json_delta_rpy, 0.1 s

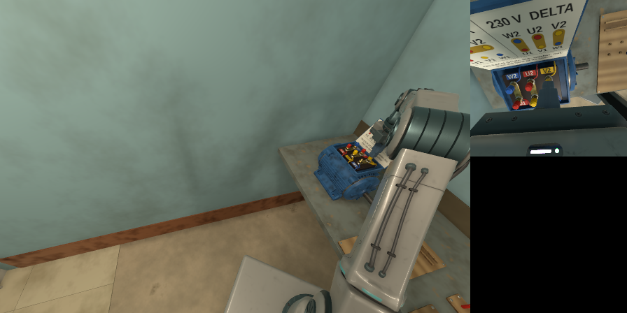R 672 -131 233, 0 -1 -100, -85 -52 0, 0. Base. Camera -2 180 750, 64 26 -73, 38 -92 0

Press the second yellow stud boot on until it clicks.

{"arm": {"grip": 0.19}}
